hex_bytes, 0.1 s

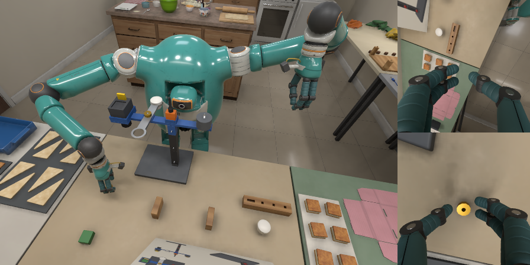R -337 762 412, 1 100 0, 19 0 -98, 35, tips 0 -27 146, 12 25 146, -12 26 146. L 325 382 499, 2 98 -20, -7 21 98, 15, tips 0 16 145, 12 -16 147, -12 -16 147. Base. Camera 805, 3 73 68, 100 -4 0

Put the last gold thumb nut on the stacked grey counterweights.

7CF7F4851800800800C978008278008007E18008007E1800800800800800800800E17800800800800800800800800800800800800
